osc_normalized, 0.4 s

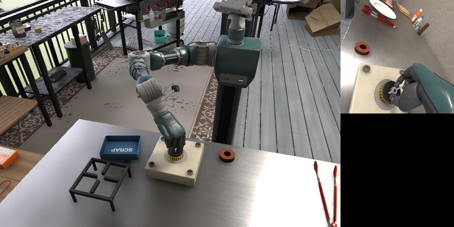R 631 -114 97, 0 0 -100, 51 86 0, 8, tips 16 30 124, 16 62 125, 6 44 73, -10 40 66, -21 39 59. Base. Camera 1265 81 736, -76 -25 -60, -29 96 -3

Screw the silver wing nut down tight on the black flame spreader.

[-0.007, 0.005, -0.003, 0.006, -0.006, -0.315, 0.83, -0.007, -0.014, 0.009, -0.007, 0.018, 0.008, 0.002, -0.004, 0.005, -0.002, 0.004, 0.004, 0.001, -0.001, 0.004, 0.000, 0.000, 0.000]
